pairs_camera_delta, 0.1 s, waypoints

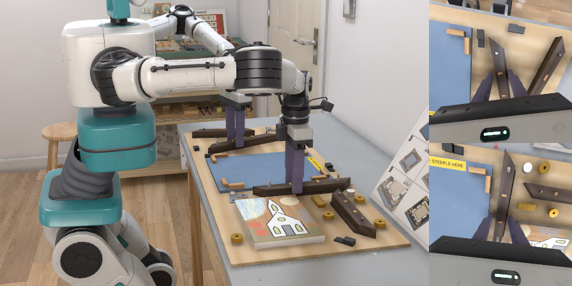R 199 103 1299, 3 94 34, 16 33 -93, 45. L 65 -7 1624, 2 94 33, -46 -29 84, 45. Base. Camera 1350, -3 -94 -33

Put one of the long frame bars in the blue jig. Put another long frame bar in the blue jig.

R: position x=+0 y=+3 z=+1 rotation rx=-0.3 ry=-0.5 rz=+0.1 | L: position x=+0 y=+1 z=+1 rotation rx=+0.0 ry=+0.7 rz=+0.0 | base forward=-1 left=+0 turn_left=+0.0
